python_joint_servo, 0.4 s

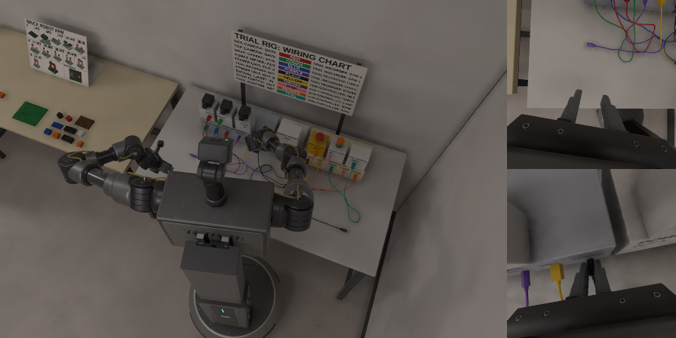R joints 56 2 -86 48 -43 -48 129, 647 -71 72, 48 -12 -87, -24 -97 0, 12. L joints 44 69 -68 131 -61 -36 111, 391 341 212, 35 -16 -92, -42 -91 0, 36. Torso joints 929. Base. Camera -463 -198 1874, 47 7 -88, 13 -99 -1
right.servo_j([0.986, 0.026, -1.497, 0.841, -0.751, -0.835, 2.243])
right.gripper.move(0.012)
left.servo_j([0.774, 1.197, -1.186, 2.287, -1.063, -0.625, 1.938])
left.gripper.move(0.036)
torso.move(0.929)
base.move(0.000, 0.000, 0.000)

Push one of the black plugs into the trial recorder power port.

right.servo_j([0.990, 0.020, -1.504, 0.812, -0.725, -0.821, 2.223])
right.gripper.move(0.000)
left.servo_j([0.778, 1.191, -1.186, 2.280, -1.068, -0.621, 1.939])
